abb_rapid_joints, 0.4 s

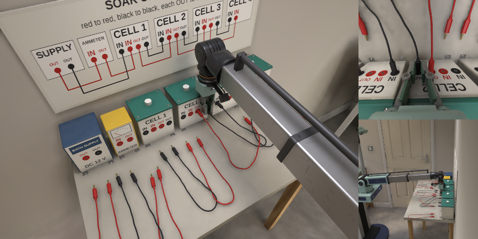R joints 2 96 202 223 0 -96 -2, 931 -32 73, 1 0 -100, -1 100 0, 11. Torso joints 565. Base. Camera 441 306 629, 64 -29 -72, -47 -88 -6
MoveAbsJ [2.1,96.2,201.7,223.4,0.1,-95.9,-2.4], vmax, fine, tool0;
g_MoveTo 11.5;
Set_torso [565.2];
Set_base [0.0,0.0,0.0];

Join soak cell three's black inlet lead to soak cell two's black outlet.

MoveAbsJ [2.1,96.4,200.1,221.7,0.1,-96.2,-2.4], vmax, fine, tool0;
g_MoveTo 26.5;
Set_base [-0.1,0.0,0.0];
